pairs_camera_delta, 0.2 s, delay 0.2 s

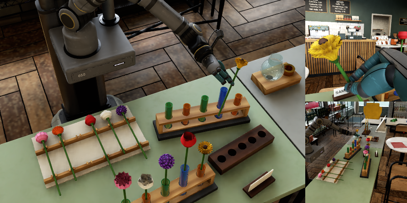R 253 -61 1209, 72 67 18, -20 45 -87, 0, tips 12 30 105, 14 44 106, 5 36 57. Base. Camera 1102, 0 -66 -75

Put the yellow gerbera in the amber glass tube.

position x=+29 y=-34 z=-1 rotation rx=+8.8 ry=+16.7 rz=+3.1 grip=+1 thumb thumb_x=+1 thumb_y=+8 thumb_z=-2 index index_x=+0 index_y=-4 index_z=-1 middle middle_x=+0 middle_y=+0 middle_z=+1
